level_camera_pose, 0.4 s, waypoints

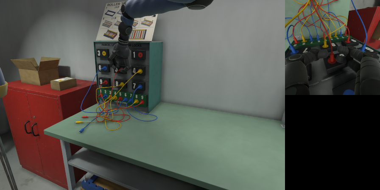R -151 176 1053, -22 92 33, -81 -36 46, 23, tips 0 -23 159, 15 22 160, -15 22 160. Base. Camera 464, 0 31 95, 100 -1 0
R462544513478592533419464546023t500500500i500500500m500500500 B500500500

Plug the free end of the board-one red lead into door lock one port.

R436544489480594527403476511022t500501500i500499500
